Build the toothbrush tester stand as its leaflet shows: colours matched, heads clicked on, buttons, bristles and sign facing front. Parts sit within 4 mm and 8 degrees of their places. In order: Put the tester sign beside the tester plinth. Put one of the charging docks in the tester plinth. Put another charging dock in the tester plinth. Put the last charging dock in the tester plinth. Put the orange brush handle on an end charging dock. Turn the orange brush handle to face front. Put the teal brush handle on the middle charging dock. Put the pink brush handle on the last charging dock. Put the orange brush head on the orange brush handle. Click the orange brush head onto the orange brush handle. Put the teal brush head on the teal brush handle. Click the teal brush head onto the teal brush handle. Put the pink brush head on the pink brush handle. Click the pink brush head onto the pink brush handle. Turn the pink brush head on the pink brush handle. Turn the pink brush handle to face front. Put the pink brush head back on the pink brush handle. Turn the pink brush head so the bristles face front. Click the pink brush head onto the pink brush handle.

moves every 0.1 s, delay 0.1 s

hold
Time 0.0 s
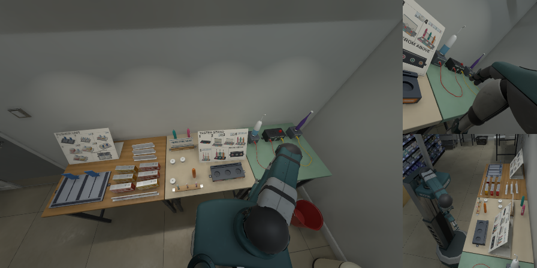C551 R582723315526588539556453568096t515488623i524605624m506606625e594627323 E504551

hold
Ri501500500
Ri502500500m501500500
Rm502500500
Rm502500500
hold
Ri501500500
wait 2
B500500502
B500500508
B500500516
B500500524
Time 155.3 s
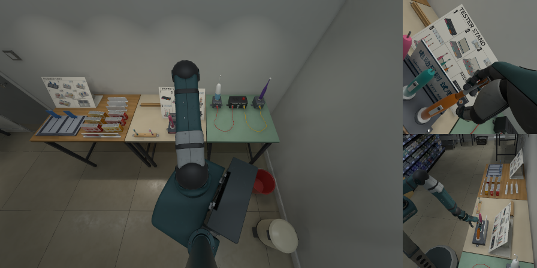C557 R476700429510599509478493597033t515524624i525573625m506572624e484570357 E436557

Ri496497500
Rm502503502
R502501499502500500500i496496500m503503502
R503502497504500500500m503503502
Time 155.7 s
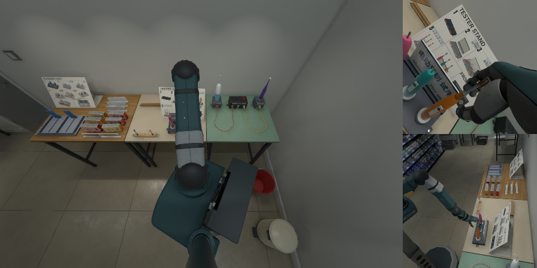C557 R476699429510599509478493597032t515524624i525572626m505570625e484570357 E436557

R503503494505500500500i496496499
R504503493506500500500
R504504494506500500500i496496499m504504502
R504504494506500500500i496496499
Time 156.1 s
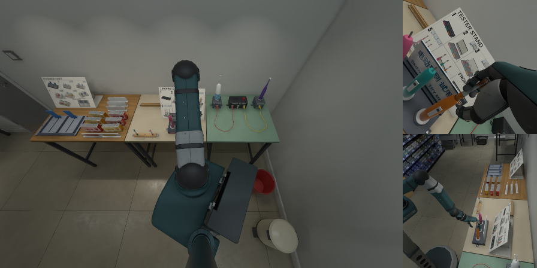C557 R477700427510598516478487597031t515524624i525571626m505569625e484570358 E436557

R504504494505500500500
R504504495505501500500
R504503496505500500500i495497499m505506502
R503503498505500500500i495497499
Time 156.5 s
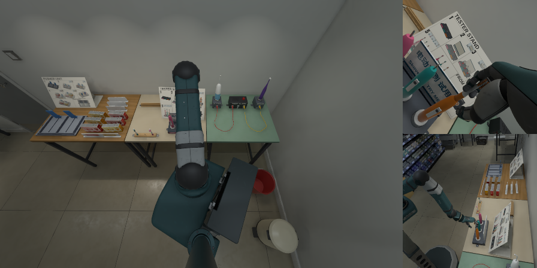C557 R478700424509597524479479595030t515524624i525569626m505568625e484571358 E436557

R503503501505500500500
R503503503505500499500i495497499m505507502
R503503503505500499500m506508502
R503503503505500500500
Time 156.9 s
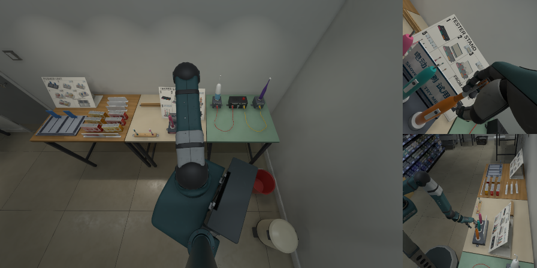C557 R478701424509595529479473594028t515524624i525568625m505566624e484573359 E436557

R504503503505500499500i494499500m506510503
R504503503505500499500i494500500m506511504
R504504504506500499500i494501500m507512503
R504504504507500499500m507514504
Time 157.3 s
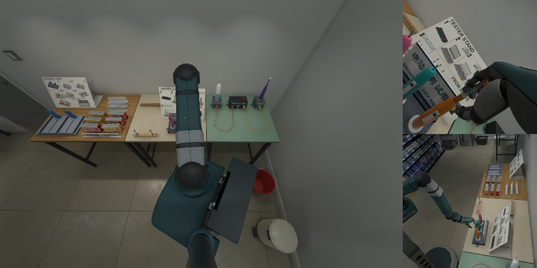C557 R477701424508594534479469593026t515524624i525566625m506565624e484575360 E436557

R504504504507500499500i493503500m508515504
R505504505507500499500i493504501m508516505
R505504506507500499500i493506501m508518505
R505504505507500499500i493505501m508516504
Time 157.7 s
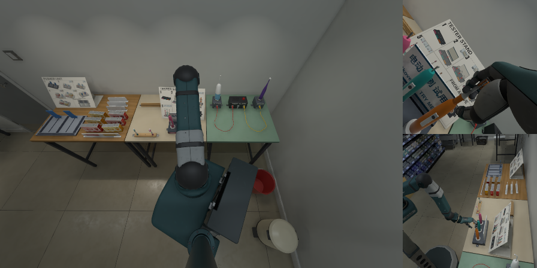C557 R477701425508592539480463591027t515524624i524566624m506566624e484577361 E436557

R504502502506500499500i499502501m500498500
R502500501506500500500i503501501m496489498
R501501500504500500500i504500500m495488497
R500501501502500500500m496490497
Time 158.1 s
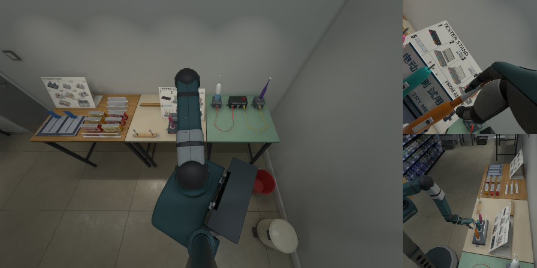C557 R478702426508588546480456587034t515524624i519568625m512579628e485581362 E436557

hold
R500500500i501501500
Ri502500500m499499500
R500500500499500500500
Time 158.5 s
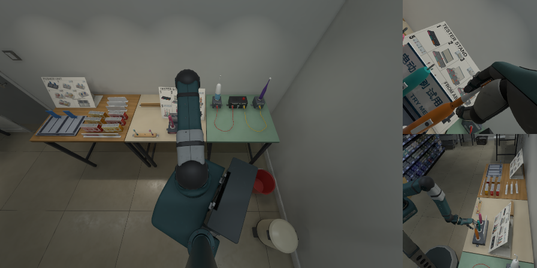C557 R478702427508587548480454587030t515524624i522569625m508570625e485582363 E436557

R500500501496501501500
R500499502494501502500
R500498502493501502500
R500498503493502502500
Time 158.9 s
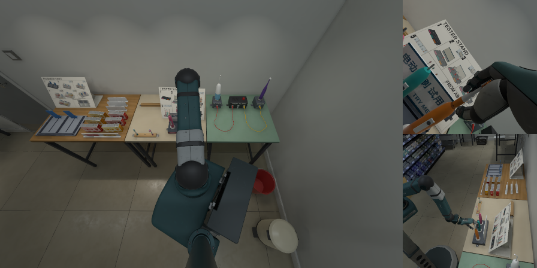C557 R478702427507590543481459589030t515524624i524569625m507569625e485580362 E436557

R499499503493502502500
R499499503493502502500
R499499502492502502500
R500499502492502502500
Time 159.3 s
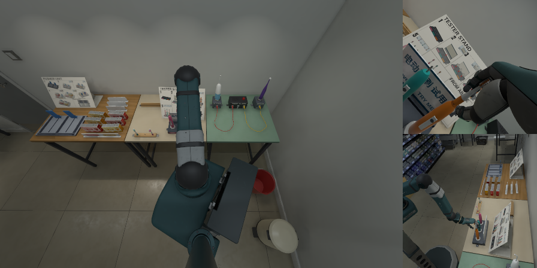C557 R478702428505594533485468593030t515524624i524569625m507569625e485576360 E436557

R500499503493502502500
R500499503493502502500
R499499503493502502500
R499499502492502502500
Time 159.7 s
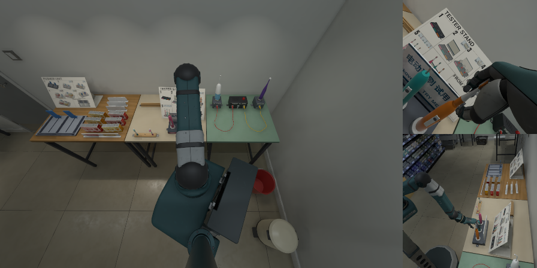C557 R478702428503597522488478597030t515524624i524569625m507569625e485574359 E436557

R500498503492503502500
R500499503493503502500
R500499503493502502500
R499499502493502501500
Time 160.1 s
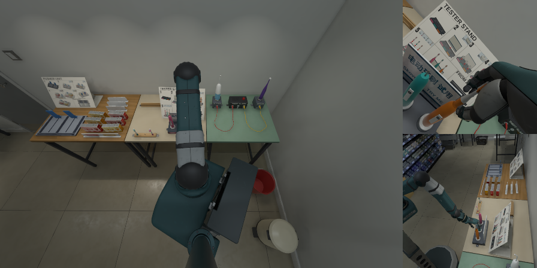C557 R477702429500599511493489599030t515524624i524569625m507569625e485572359 E436557

R500499502494502501500
R500499501495502501500
R500499501
hold
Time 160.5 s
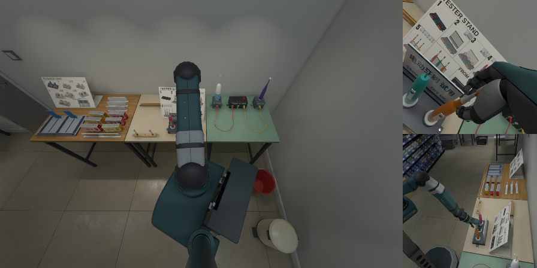C557 R477701430499600501496498600030t515524624i524569625m507569625e485572358 E436557

hold
hold
R499500499499500500500
R499499499499501501500t500503500i500496500m500495500
hold
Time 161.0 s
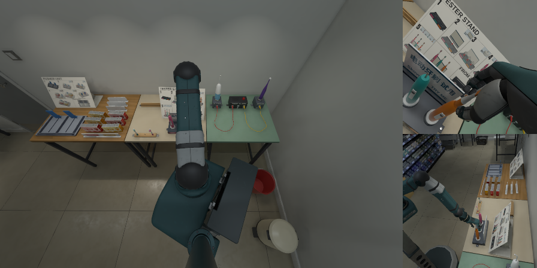C557 R477701430498600500496500600030t515524624i524569625m507569625e485572358 E436557

R500500500499500500500t500503500i500496500m500495500
R500500500t500503500i500496500m500495500
Ri500496500m500495500
Rt499503500i500496500m500495500
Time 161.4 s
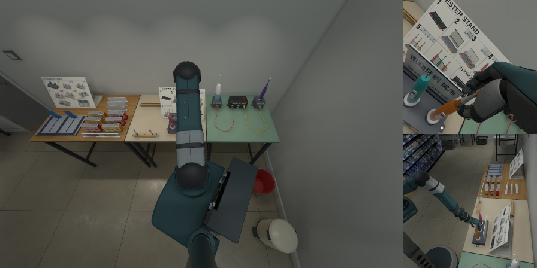C557 R477701429498600499497501600020t516528624i524564625m507563625e485572358 E436557

Rt499503500i500496500m500495500
Rt500503500i500496500m500495500
Rt500503500i500496500m500495500
Rt500498500i500495500m500495500
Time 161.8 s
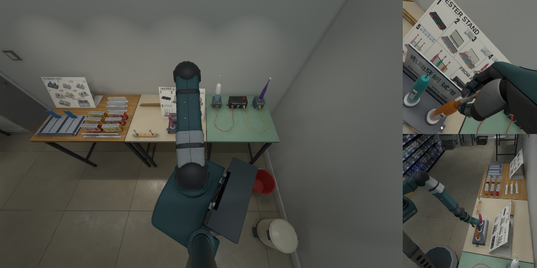C557 R477701430498600499497501600012t515531624i524559625m507557625e485572358 E436557

Ri500495500m500495500
Ri500495500m500499499
Ri500495500
Rt500505499i500499499m499498499
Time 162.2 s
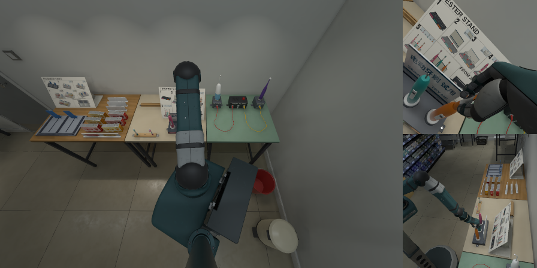C557 R477701430498600499497501600009t515529624i524553626m507553625e485572358 E436557

Rt501509499i499499499m499495499
Ri499499499
Rt501507499m500495498
Rt500508498i499497499m500494497
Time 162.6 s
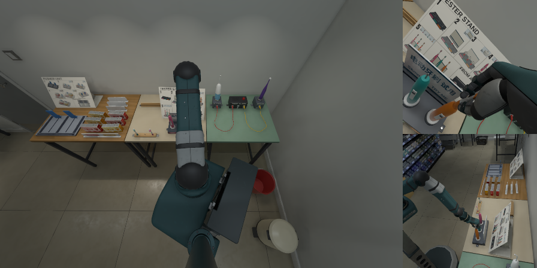C557 R477701430498600499497501600005t515532624i523552625m506552626e485572358 E436557

Rt500509497i499496498m499493496
hold
hold
Rm500493497
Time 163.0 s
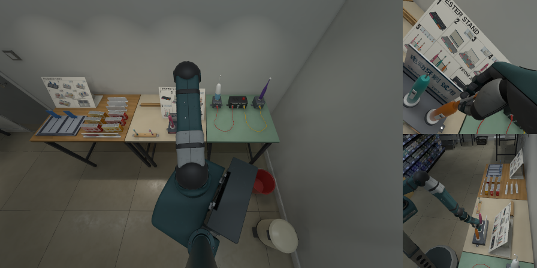C557 R477701430498600499497501600004t515532624i523551624m506552625e485572358 E436557

Ri500498499
R500500500500499499500
R499500500501496497500
R498500501501494496500
